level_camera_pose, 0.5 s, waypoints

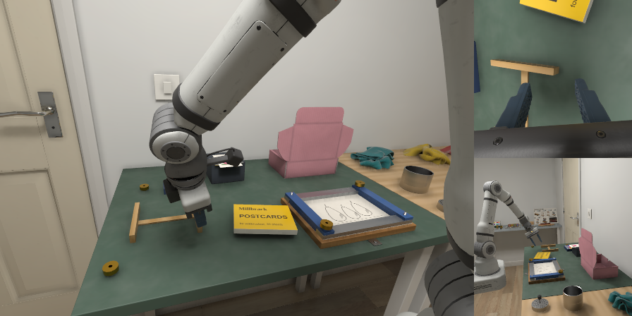R -74 290 444, 4 88 47, 39 42 -82, 50. Camera 376, 1 35 94, 100 -4 0
R482573361504588547539542418050

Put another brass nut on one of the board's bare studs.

R454574345495582557596520479050
